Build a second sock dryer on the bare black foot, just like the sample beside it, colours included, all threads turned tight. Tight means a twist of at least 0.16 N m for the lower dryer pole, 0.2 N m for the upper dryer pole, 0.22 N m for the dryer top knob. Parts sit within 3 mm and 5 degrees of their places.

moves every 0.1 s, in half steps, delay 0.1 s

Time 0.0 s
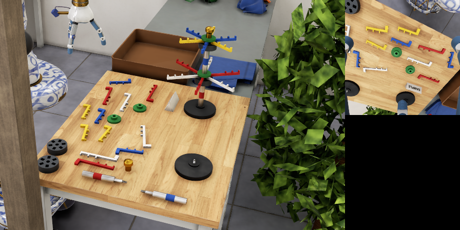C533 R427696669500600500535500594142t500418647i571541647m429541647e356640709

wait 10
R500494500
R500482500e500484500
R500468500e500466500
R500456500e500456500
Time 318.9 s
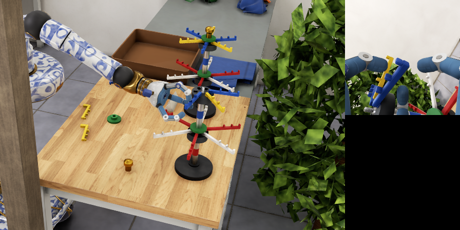C533 R526701572587509452495599509045t500469633i527515633m474515632e400664624

R472496514
R453494524
R439494533501498502500
R429498541501494515500
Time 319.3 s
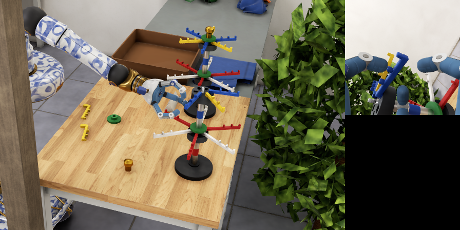C533 R520700575587509451495599509045t500469633i527515633m474515632e395659624

R422506544500488529500
R417522548501484541500
R414536552503480550500
R414546552504480554500
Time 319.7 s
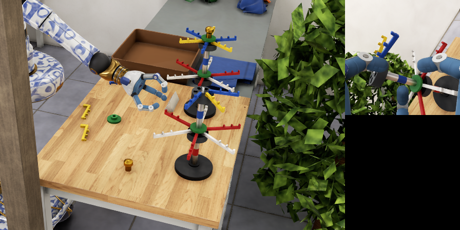C533 R504702585587525458476597508045t500469633i527515633m474515632e382644629

R415552550503482556500
R416554550504482554500
R418558551506482555500
R419560549506486555500
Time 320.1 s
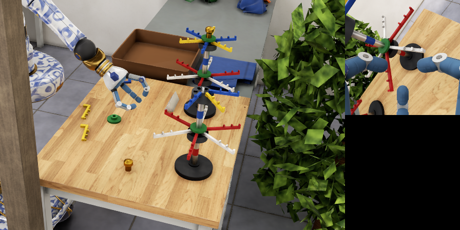C533 R486714597576558470440580503045t500469633i527515633m474515632e376632641

R418562551506488553500e518476554
R418564553507488551500
R416568550507490549500
R420570551510494545500
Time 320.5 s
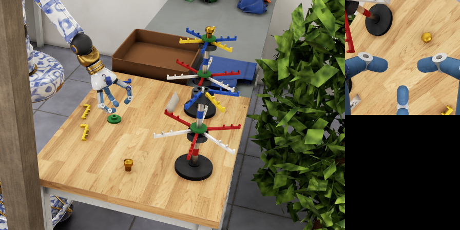C533 R467729608552583480415552499045t500469633i527515633m474515632e379626651

R422572552512496544500
R421574549513496542500
R423578550514498538500
R425582550515502534500
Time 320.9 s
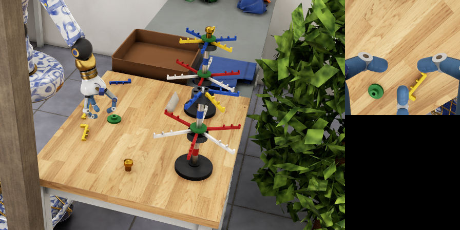C533 R449745620524596489403524498045t500469633i527515633m474515632e385627655

R430582545514502530500
R445572532512502521500
R464558522507502514500
R483532510504502507500
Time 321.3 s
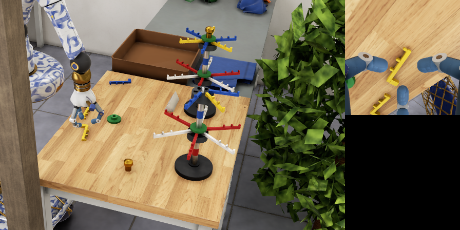C533 R434763629503600498400503501045t500469633i527515633m474515632e393632651

Re512506503
R500500500500500500500
hold
hold
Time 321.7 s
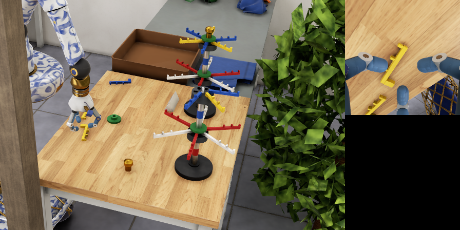C533 R432767631500600500400500501045t500469633i527515633m474515632e396634651

R498524500498502500500t500501500i497499500m502498500
R496550499t500503500i496498500m504497500e537528492
R499554498499502498500i496498500e540532495
R500544498i499500500m501500500e534528496
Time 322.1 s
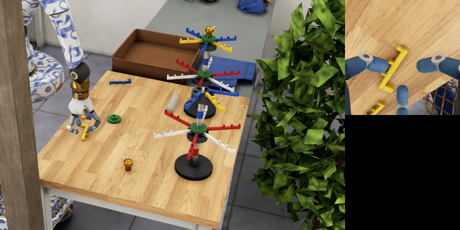C533 R432773631500600500400500502042t500470633i525514633m475514632e400637650

R500530500498500500500t500505498i496497498m504498498e524520495
R500520500t500502500i499499500m501500500
R500512500t500503498i495497498m505497498
Rt500506497i490494495m510494495
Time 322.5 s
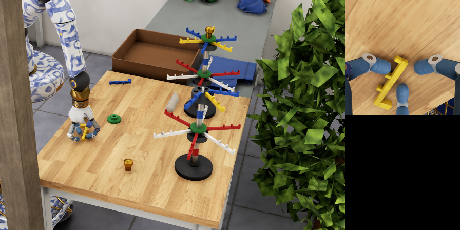C533 R432780630501600499400501503034t500475632i521512632m479512632e406642649

Rt500501500i498499500m501499500
Rt500499502i503502502m497502502
Rt500499502i501501503m498501503
Rt500504501i498499502m502499502
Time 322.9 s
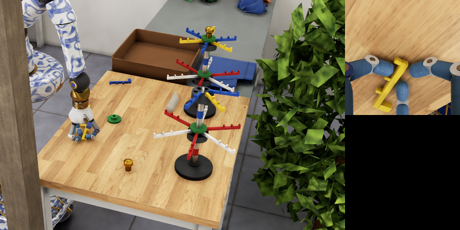C533 R432781630501600499400501502026t500477632i517510631m482510631e406643649

Rt500505500
Rt500506500i496498500m504498500
Rt500505500i496497500m504498500
Ri496497500m504498500
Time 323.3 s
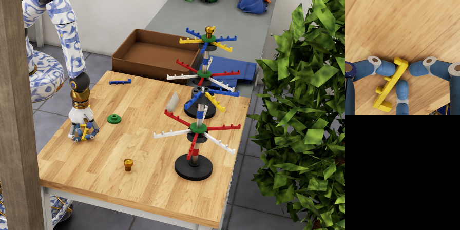C533 R432781630501600499400501503021t500481633i516509633m484509633e406643649

Rt500504500i496497500m504498500
Rt500499500i500500499m504497500
Rm504497500
Rm505497500
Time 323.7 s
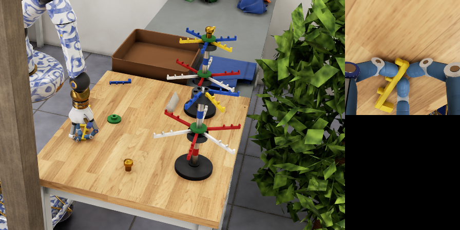C533 R432781630501600499400501503014t500483633i513508633m488507633e406643649

Rm505497499
Rt500504498i497498498m503498497
Rt500509495i491494494m507495492
Rt500513492i486492490m512492488
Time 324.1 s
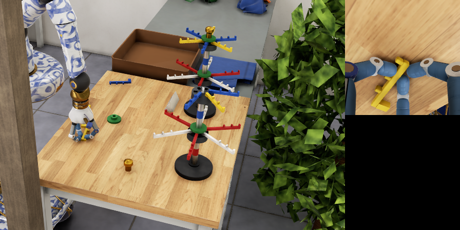C533 R432781630501600499400501502011t500483632i512507631m492506632e406643649

Ri487492491m512491489
Rt500513492i491492493m509490491
Ri490492492m508490492
hold
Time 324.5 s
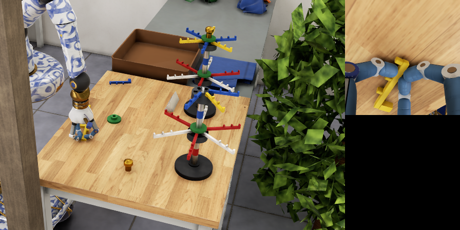C533 R432781630501600499400501503006t500484632i507506629m495506630e406643649

Rm508489492
R500498500t500512492m511491490
R500490500
R500480500
R500466500
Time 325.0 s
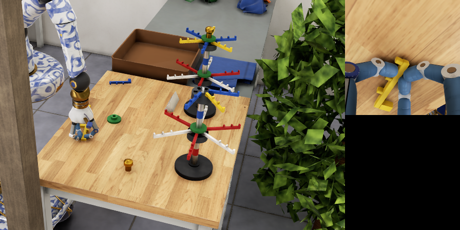C533 R432780630501600499400501503006t500484633i507506630m495506630e405642649

R502454500499500498500
R514440493495500485500
R528428486489500469500
R541426481483500457500
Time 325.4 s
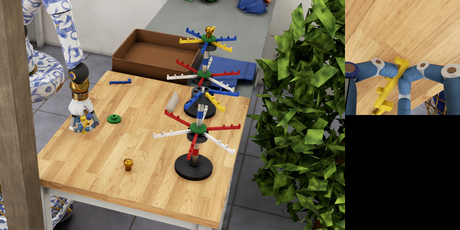C533 R434770630506600497400506502006t500484633i507506630m495506630e399635653

R550426479481500450500
R555428476478504446500
R553430475476506445500
R557432476476508445500e465494490
